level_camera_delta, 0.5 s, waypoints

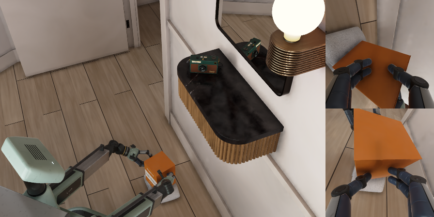R -58 1944 1368, -6 69 72, 84 -36 41, 36, tips 0 -27 145, 12 26 147, -12 26 147. L -148 1950 1510, 88 47 -8, 48 -87 14, 36, tips 0 27 145, 12 -26 147, -12 -26 146. Camera 2146, -3 71 71, 100 4 0

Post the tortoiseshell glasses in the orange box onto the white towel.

R498513503500499500501t500498500i500499501m500500500 L503513495500501500503t500504502i500500500m500501500
